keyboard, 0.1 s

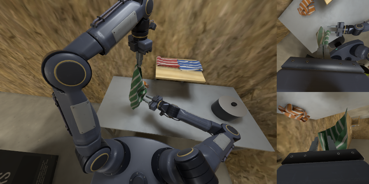R 55 596 405, -71 29 64, -67 0 -74, 30. L 5 288 424, -1 100 0, 67 1 -74, 3. Base. Head 8 52. Camera 790, 0 79 61, 100 0 0

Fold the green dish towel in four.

R> a1 f1 w2 L> x2
